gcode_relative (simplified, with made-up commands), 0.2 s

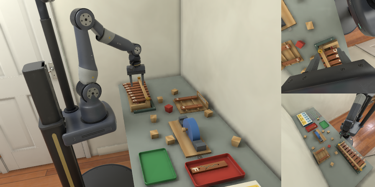R 366 64 214, -1 0 -100, -95 31 1, 59. Base. Camera -17 -1040 737, 30 84 -45, 92 -38 -9

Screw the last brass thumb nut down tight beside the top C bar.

M2
